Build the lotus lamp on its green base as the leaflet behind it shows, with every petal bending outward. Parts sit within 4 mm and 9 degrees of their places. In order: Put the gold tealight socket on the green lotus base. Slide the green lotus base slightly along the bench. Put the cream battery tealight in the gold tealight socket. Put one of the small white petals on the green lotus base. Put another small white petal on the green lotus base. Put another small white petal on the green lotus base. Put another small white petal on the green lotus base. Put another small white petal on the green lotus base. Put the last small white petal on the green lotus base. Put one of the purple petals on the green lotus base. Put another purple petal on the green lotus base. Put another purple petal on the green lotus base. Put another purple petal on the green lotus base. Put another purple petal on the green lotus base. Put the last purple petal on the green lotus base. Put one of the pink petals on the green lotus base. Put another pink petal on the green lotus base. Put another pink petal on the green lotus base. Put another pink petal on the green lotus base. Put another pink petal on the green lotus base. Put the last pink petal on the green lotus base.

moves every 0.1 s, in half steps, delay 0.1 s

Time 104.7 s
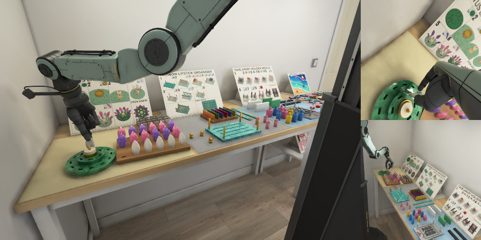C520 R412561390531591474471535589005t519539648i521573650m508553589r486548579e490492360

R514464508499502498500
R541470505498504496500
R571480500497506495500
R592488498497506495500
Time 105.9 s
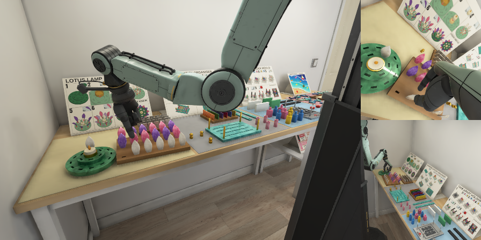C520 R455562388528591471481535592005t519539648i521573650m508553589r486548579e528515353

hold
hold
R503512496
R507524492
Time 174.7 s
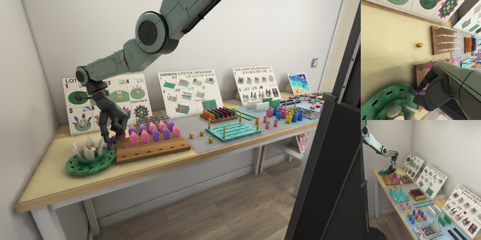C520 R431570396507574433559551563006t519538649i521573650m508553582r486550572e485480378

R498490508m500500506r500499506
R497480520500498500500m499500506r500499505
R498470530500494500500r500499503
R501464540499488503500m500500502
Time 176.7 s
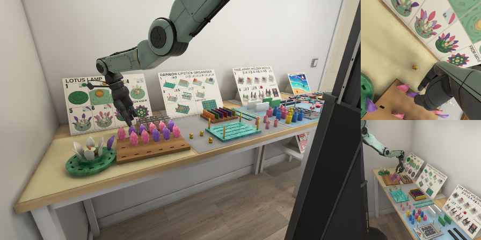C520 R442566424546572448486564575004t520540649i521573650m508553589r486548579e493484387

R513520486t500501500i501497500
R507512492t500505500i501494500
Ri501494500
R500500500t500505500i501494500
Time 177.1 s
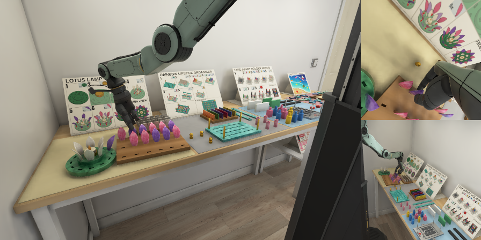C520 R444569422546572448486564575000t520543649i522568651m508553589r486548579e495487385

Rt500504500i501494500
Rt500504500
Rt500502499i500496498
Rt501506497i501493497m500500498r500500498
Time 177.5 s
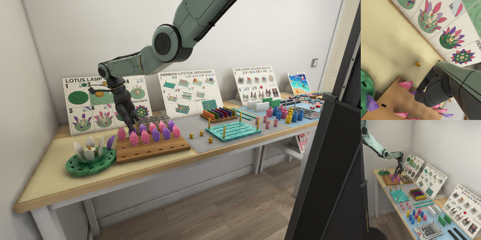C520 R444569422546572448486564575000t520545649i522565651m508553589r486548579e495487385

Rt501510496i501490496m500500496r500500496
hold
R500496500m500500496r500500496
R500484500m500500496r500500497
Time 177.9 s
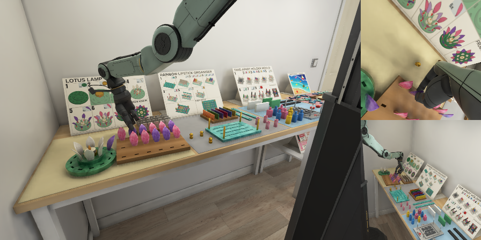C520 R444568422546572448486564575000t520546648i522564650m508553585r486548575e495487385

R500472500500502500500m500500496r500500497
R498462496498512501500m500500496r500501497
R495458491496526505500
R491464484494548510500m500500496r500501497
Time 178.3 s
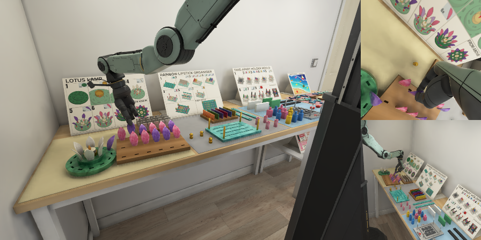C520 R443561421539572443492565576000t519546648i522564650m508553580r486549571e498489385

R488470477492566514500
R489476472490574515500m500501497r500501497
R492482468492576514500
R495486462495574512500
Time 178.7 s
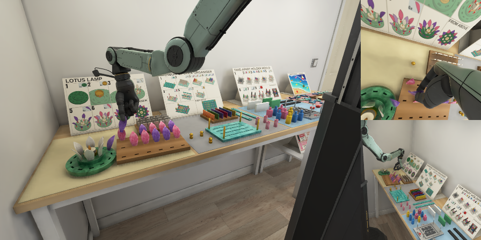C520 R438555414495571430525569568000t519546648i522564650m508554577r486550568e507497382

R496488459496572509500m500500499r500501499
R498490455495568507500
R502494453496564505500
R506496449497564504500
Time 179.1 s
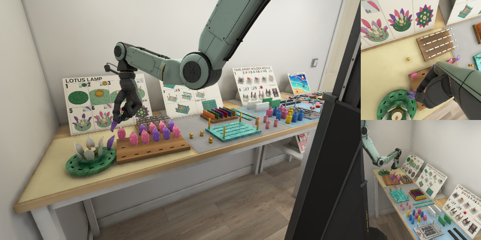C520 R436552405456569442551572546000t519546648i522564650m508554576r486551567e518507372

R511502441497562499500
R516506437495560496500
R519512430492560493500
R523520421487558489500
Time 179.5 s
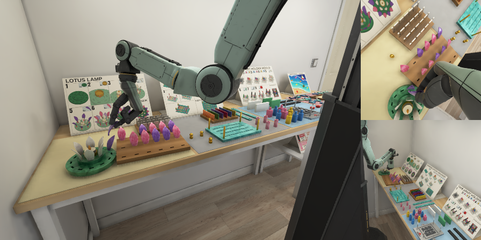C520 R439553392435569468568571515000t519546648i522564650m508554576r486551567e528514361

R525524420483550486500
R521526429483538486500
R516528446484526488500
R510530467487514493500
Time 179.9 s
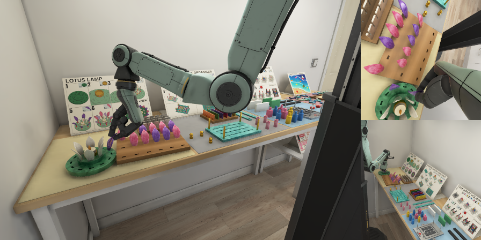C520 R443559377434573481575564484000t519546648i522564650m508554576r486551567e534516354

R503526485492506498500
R502514495
hold
R502500499499498498500
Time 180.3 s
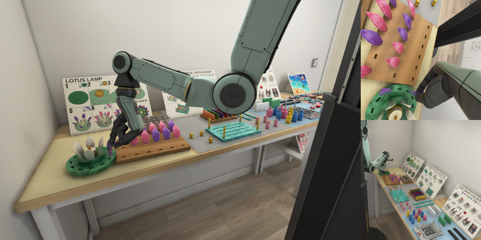C520 R444563375434573481575563480000t519546648i522564650m508554576r486551567e535517354

hold
hold
R498500501
R498504501
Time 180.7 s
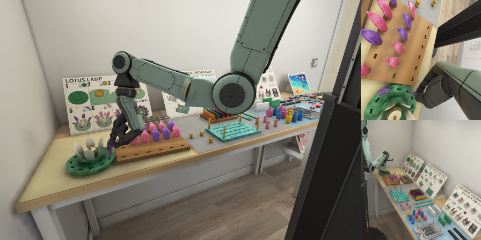C520 R444563375435573480576562480000t519546648i522564650m508554576r486551567e535516354

R496506500499500503500
R496508500
R496508500
R496508500
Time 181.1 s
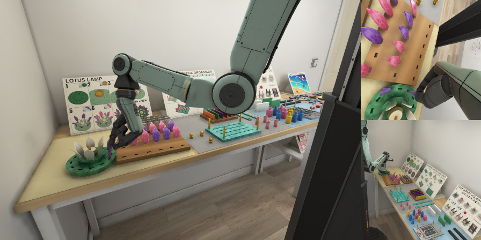C520 R443565375434572480575563480000t519546648i522564650m508554576r486551567e535516354

R497508499498500501500
R498508501
R500510500
R500510500
